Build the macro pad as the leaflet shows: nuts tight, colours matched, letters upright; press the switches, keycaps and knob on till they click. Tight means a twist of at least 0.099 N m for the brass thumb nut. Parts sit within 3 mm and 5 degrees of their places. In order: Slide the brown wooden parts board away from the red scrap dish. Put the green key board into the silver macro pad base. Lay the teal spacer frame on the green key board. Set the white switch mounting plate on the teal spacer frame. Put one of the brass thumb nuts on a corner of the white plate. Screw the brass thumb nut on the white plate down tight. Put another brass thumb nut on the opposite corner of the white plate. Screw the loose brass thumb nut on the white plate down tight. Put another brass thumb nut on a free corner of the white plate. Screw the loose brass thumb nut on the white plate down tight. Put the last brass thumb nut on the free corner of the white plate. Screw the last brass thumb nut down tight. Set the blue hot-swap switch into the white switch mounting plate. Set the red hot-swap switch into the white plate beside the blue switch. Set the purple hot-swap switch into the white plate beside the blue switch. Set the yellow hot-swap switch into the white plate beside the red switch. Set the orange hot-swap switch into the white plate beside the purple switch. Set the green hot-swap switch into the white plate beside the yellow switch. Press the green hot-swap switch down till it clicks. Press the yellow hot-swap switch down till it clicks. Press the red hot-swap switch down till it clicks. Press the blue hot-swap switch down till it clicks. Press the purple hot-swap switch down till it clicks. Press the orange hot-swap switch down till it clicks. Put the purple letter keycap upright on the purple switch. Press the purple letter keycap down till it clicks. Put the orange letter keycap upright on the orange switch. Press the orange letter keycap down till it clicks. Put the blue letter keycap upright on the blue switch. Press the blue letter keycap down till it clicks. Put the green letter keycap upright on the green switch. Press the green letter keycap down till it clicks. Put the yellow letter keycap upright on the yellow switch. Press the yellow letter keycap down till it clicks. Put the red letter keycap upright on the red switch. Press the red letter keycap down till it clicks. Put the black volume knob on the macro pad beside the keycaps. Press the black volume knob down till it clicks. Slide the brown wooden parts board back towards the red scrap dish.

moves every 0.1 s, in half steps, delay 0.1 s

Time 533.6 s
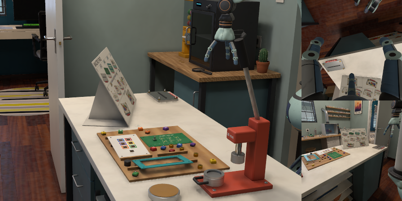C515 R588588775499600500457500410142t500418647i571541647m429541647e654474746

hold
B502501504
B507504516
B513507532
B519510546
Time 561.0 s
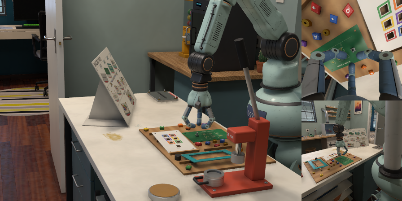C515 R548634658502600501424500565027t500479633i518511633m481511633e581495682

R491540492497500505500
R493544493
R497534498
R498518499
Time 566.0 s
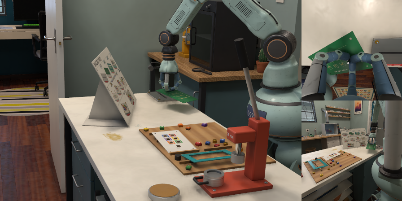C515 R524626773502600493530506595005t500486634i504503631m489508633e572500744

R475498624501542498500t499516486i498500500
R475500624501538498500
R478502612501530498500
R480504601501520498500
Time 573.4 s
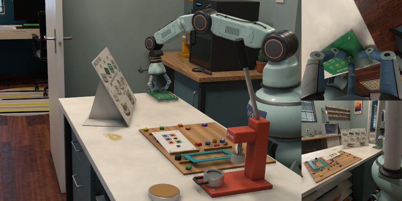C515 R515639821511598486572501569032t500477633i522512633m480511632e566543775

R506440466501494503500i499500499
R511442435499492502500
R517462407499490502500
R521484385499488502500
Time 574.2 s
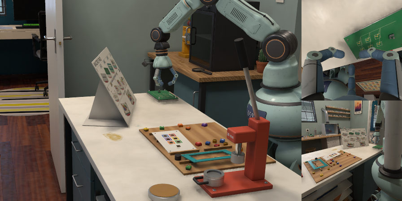C515 R521625788509599489562503578039t500473633i524514632m476514632e569509754

R521498378500484504500
R521498378498482503500
R521498378499482502500
R521500378501482503500
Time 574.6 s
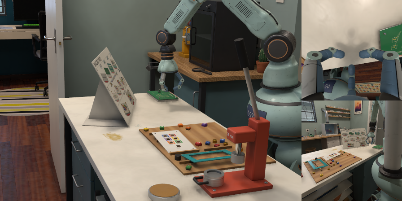C515 R526625761508599490551504586039t500473633i524514632m476514632e572498739

R523500379500480504500
R524498378498480503500
R522498376499480502500
R520498380501480503500
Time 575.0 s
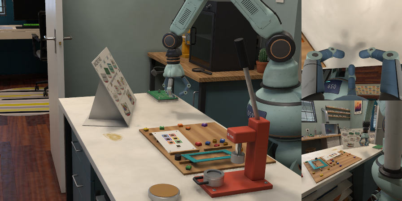C515 R531625734507599492538505592039t500473633i524514632m476514632e575492725

R521498378500478504500
R521498378498478503500
R521500378499480502500
R520500380501480503500
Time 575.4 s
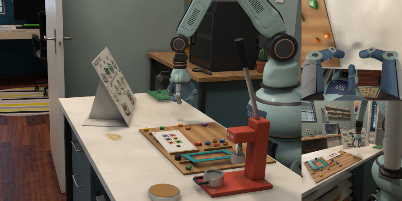C515 R536624708505600494522505597039t500473633i524514632m476514632e579488711

R520498380501480503500
R521498375501480503500
R520500377501480503500
R520500380499480502500
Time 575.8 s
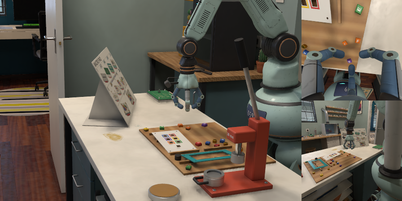C515 R540624681504600496507503600039t500473633i524514632m476514632e582488698

R521498378499480502500
R520498377501482503500
R519500379501482503500
R521500375499482502500
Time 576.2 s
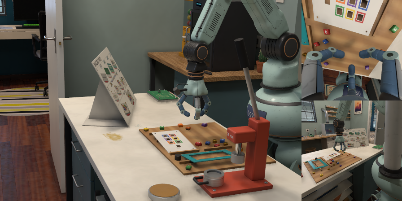C515 R545624654502600498492502600039t500473633i524514632m476514632e585490685

R521500378499484502500
R520500380499484502500
R520498380499486502500
R520498377501486503500
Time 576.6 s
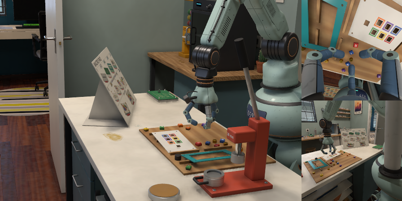C515 R550624628501600499480501598039t500473633i524514632m476514632e587496672

R519500386502488501500
R516504401500490500500
R514510419497492501500
R511518438497494501500
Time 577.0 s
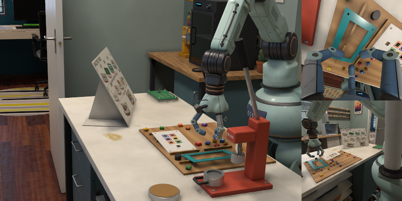C515 R554624603500600501471499596039t500473633i524514632m476514632e590505659

R505526463
R502528482
R500518496
hold
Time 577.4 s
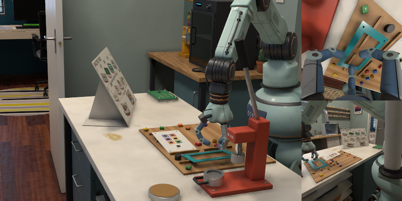C515 R556629594500600500468500595039t500473633i524514632m476514632e590512653

hold
hold
hold
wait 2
R500508500496498500500
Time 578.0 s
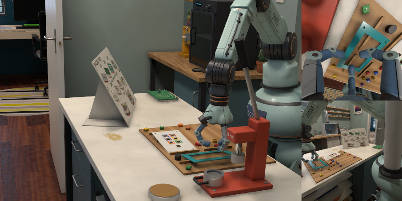C515 R556630594500600500468500595039t500473633i524514632m476514632e590512652

R502514501491498496500
R502518501484500495500
R502520501481500493500
R501526503484500495500
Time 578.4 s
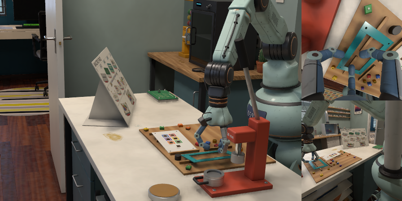C515 R556632594502600493467507594039t500473633i524514632m476514632e588512654

R499530502
R502530501496500500500
R501522498
R500512500
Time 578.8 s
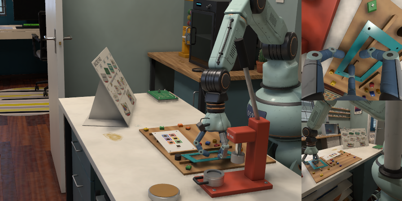C515 R556638594504599486468515593039t500473633i524514632m476514632e586514654

hold
hold
Rt500505500i496498500m504498500
hold
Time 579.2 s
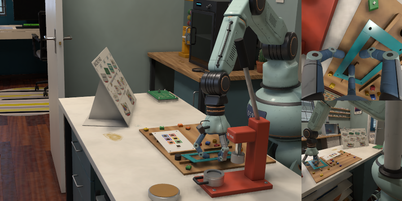C515 R556640594504599485468516593039t500473633i524514632m476514632e586514654

Rt500505500i496498500m504498500
Rt500503500i496497500m504498500
Rt500502500i496497500m504498500
Rt500498500i496497500m504498500
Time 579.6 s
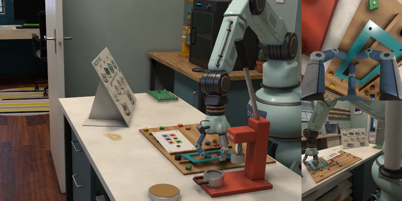C515 R556640594504599485468516593028t500478633i519511633m481511632e586514654

Ri501500500m504497500
Ri501500500m504497500
Rm504497500
Rm504497500
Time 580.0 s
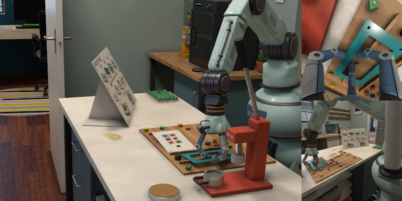C515 R556640594504599485468516593026t500476633i519510633m485509633e586514654

Rt500503499i498499499m501499499
Rt500505498i495497497m503498497
Rt500506498
Ri496498498m504496497
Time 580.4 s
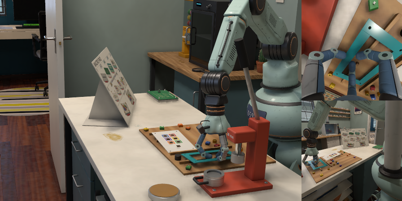C515 R556640594504599485468516593022t500477633i516510632m487509632e586514654

Rm503495498
hold
Ri499498500m502495498
Rt500505497i499498499
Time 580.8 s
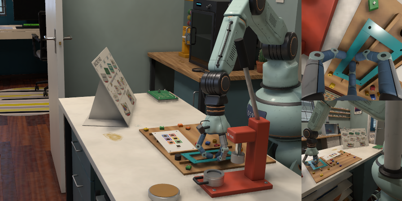C515 R556640594504599485468516593020t500477633i514508630m488509632e586514654

R500496500
R500494500
R500490500
R500486500
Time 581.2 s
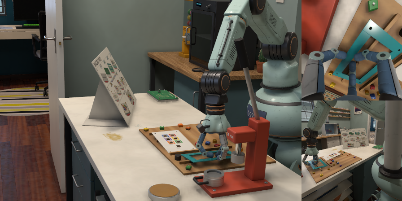C515 R556639594504599485468516593019t500478633i513507630m488510633e586514654

R500482500
R499478502
R498470511
R497464527t500504498m502493497
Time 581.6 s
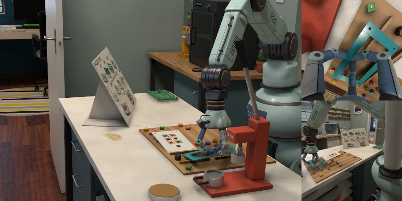C515 R556635594504599485468516593019t500478632i513507630m488510633e587512655

R494468558501500498500
R490482589
R485492612m502496497
R485498619t500503500i498499500m503500499
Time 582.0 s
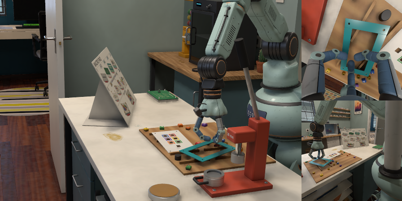C515 R554629609505599485468516593014t500481631i513507630m489504631e587503663

R485498623t500503502i499500503m503501502
R485498623500498500500t500504502i498500503
R484498621502492501500t500504501i498499502m502499502
R485500623503484502500t500505500i496498500m503498501
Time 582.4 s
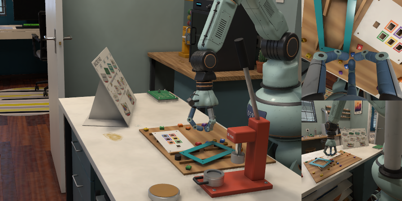C515 R551629635505599484467516593009t500485633i512507632m492505632e584495676

R489500591503484502500t500505500i496497500m504498500
R496500540502492501500t500505500i496498500m504498500
Rt500505500i496498500
Rt500505500i495498500
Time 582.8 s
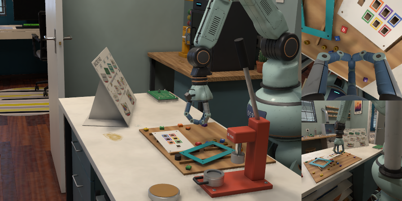C515 R549628651505599486459515590001t500490633i508505633m495503633e583492685

R500500500t500501500i498499499
Rt500503498i496498497m505497497
R500498500500498500500i496497496m505497496
R499492487499490502500t500499499i500500498m500500498
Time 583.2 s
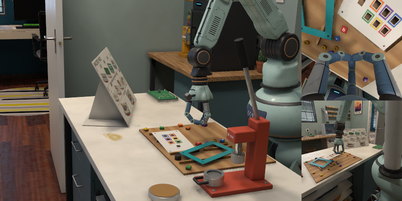C515 R549628651505599486459515590000t500492633i507504634m495503634e583492685

R496484476500478504500t500489499i509505499m490506499
R496486469500452507500t500483500i515509500m483510499
R497492465501424510500t500483500i515509500m483509499
R494496461500406512500t500490500m489506500
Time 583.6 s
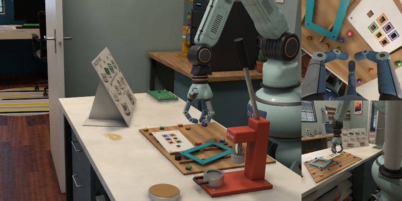C515 R548626645504599487436512576023t500479633i517509633m484509633e584491684

R494496461500398512500t500496500
R496498466500396512500
R496500469500394512500
R496500469500396512500
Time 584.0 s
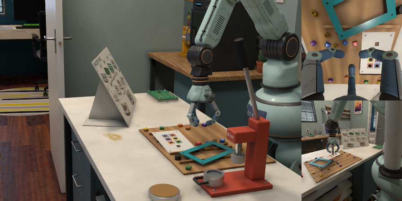C515 R547625637504599490401504509038t500472633i524514633m477513632e585493679

R496500469501394510500
R497500467502392508500
R496498469502396508500
R496498469502392508500
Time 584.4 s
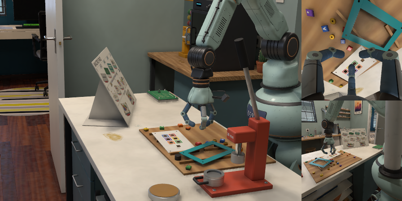C515 R547625631502600494424498436039t500473633i524514633m477513633e585496675

R496500469501392506500
R497502467502392504500
R496502466501396506500
R496506469502404504500
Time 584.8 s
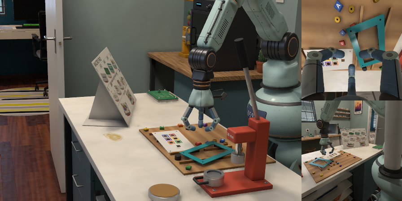C515 R546625624501600497494497400039t500473633i524514633m477513633e585499671

R496510469503414502500
R497514475503428502500
R497518482501440503500
R498520489500460500500
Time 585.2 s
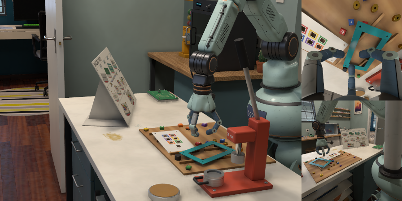C515 R545628618500600500553500415039t500473633i524514633m477513633e584503666

R499522494500476500500
R501514498
hold
R500500500500500500500
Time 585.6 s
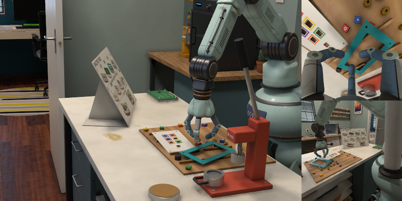C515 R545631617500600500565500424039t500473633i524514633m477513633e583506664

hold
hold
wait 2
R496522495503500502500
R494542491508500503500
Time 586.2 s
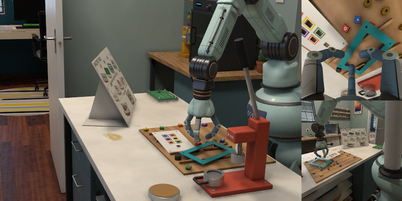C515 R545631617500600500565500424039t500473633i524514633m477513633e583506664

R494544491508500503500
R496536495
R500520500
hold
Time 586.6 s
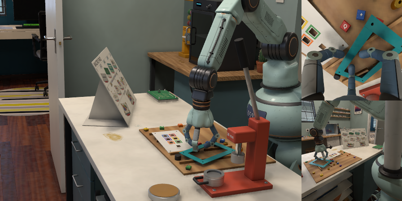C515 R544640615499600505565504424039t500473633i524514633m477513633e581513659

R500500500
hold
Rt500506500i496498500m504498500
hold
Rt500505500i496498500m504498500
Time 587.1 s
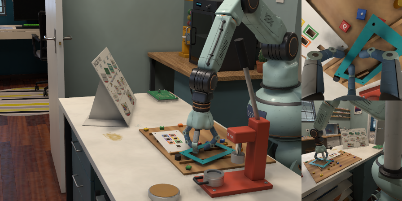C515 R544641615499600504565504424037t500474633i523513633m477513633e581513659

Rt500500499i496498500m504497500
Rt500498499i496497500m504497500
Ri496497500m504497500
Ri496497500m505497500
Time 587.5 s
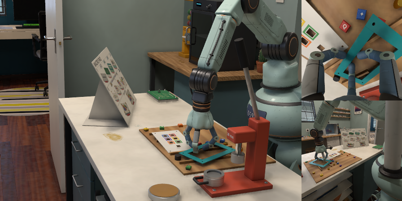C515 R544641615498600504565504424028t500477632i519511633m482510633e581513659

Ri496497500m505498500
Ri495497500m505497500
Ri495497500m505497500
Ri495497500m505497500
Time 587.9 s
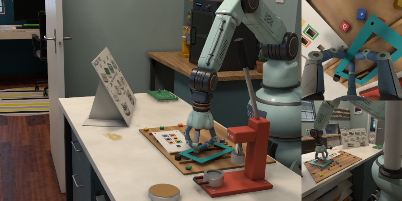C515 R544641615498600504565504424021t500475632i514508633m487508633e581513659

Ri495497499m505497499
Ri495497499m505497499
Ri495497499m505496499
Ri495497499m505496499
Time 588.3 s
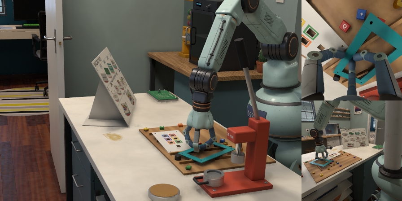C515 R544640615498600504565504424015t500474633i509506633m492506633e581513659

Ri495496499
Rt500506499i497498497m503497497
Rt500508497i496497495m505496495
hold
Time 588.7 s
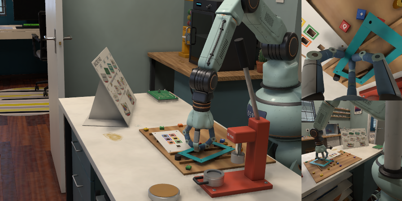C515 R544640615498600504565504424013t500473633i507505634m494505634e581513659

hold
Rm504496496
hold
hold
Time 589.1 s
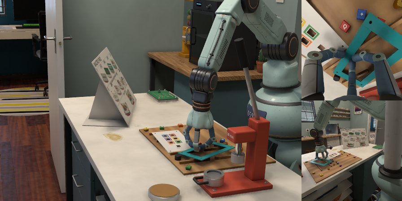C515 R544640615498600504565504424013t500474634i507505633m494505633e581513659

R500498500
R500496500
R500494500
R500490500
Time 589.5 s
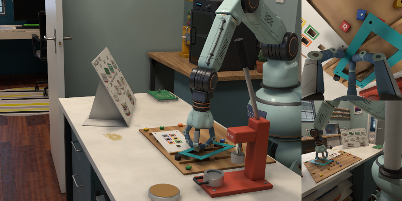C515 R544640615498600504565504424013t500474634i507505633m494505633e581513659

R500488500
R500488500
R500486500
R500484500
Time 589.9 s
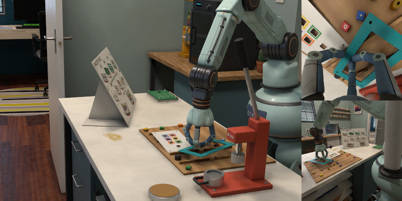C515 R544638615498600504565504424013t500474634i507505633m494505633e582511660

R500484500
R500488500
R500492500
hold
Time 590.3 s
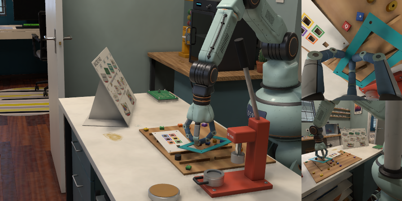C515 R544635615498600504565504424013t500474634i507505633m494505633e582509661

hold
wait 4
R500496500
R500492500
R500490500
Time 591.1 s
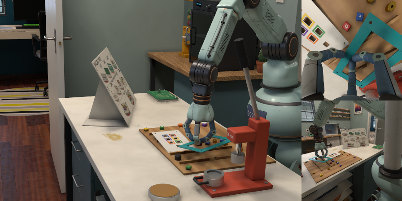C515 R544634615498600504565504424013t500474634i507505633m494505633e583509661

R500488500
R500484500
R501482503
R499488523
